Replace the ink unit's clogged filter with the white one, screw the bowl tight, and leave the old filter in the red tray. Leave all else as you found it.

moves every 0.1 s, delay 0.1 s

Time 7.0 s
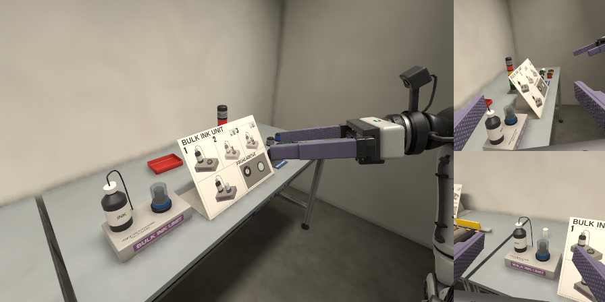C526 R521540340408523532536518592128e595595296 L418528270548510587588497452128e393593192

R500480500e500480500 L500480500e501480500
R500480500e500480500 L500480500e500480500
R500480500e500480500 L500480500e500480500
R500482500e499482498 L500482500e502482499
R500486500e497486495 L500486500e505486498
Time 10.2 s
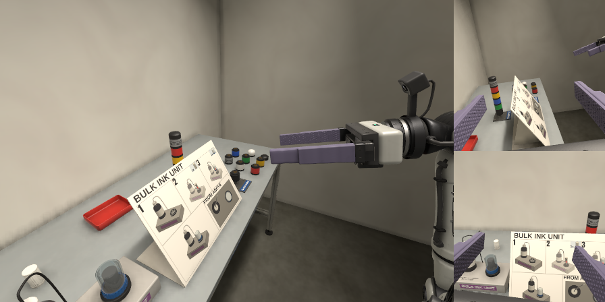C526 R521542340408523532536518592128e594597295 L419532272550513586586500449128e394594192

L506526518496512514460
L506526518496512515460
L506526517496511515471
L505526517496511514500
L505526517496511514500e497490519
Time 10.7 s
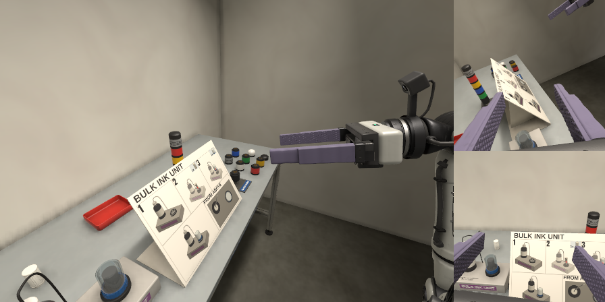C526 R521542340408523532536518592128e594597295 L422546281562534571570517431072e391589199

L505526517496511515500
L505526517496511515500
L504526517496511514500e491481510
L503526517496511514500e492481511
L503526516496511514500e494480514
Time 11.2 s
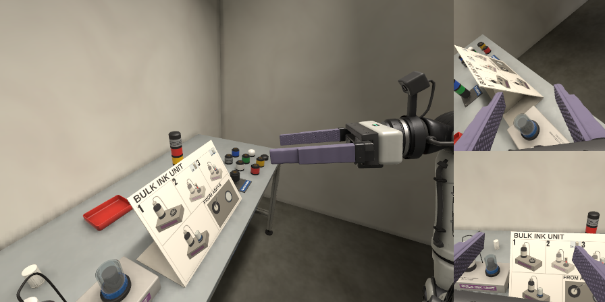C526 R521542340408523532536518592128e594597295 L424561291563557553546527416072e388581208

L504526517496511515500e494479514
L502526517496511515500e495478515
L502525517496511514500e497479517
L502525517496511514500e501482520
L502525517497511514500e502481520
